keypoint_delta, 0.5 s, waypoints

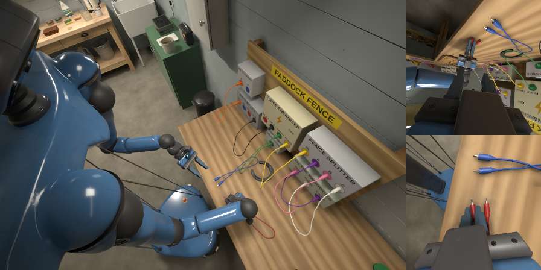R -15 1006 242, -36 86 35, 70 0 71, 11. L -130 837 345, 67 57 -47, 58 0 82, 42. Base. Camera 1024, -13 83 55, 99 15 0

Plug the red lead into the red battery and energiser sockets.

R494460458517451594510451567 L500500500 B500500500
